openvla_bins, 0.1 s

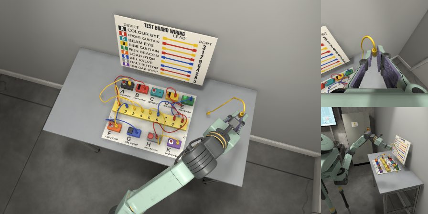R 251 35 774, 62 -41 67, 70 67 -24, 13. Base. Camera 2020, -1 -34 -94

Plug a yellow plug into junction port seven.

128 125 119 129 129 128 16 128 128 128
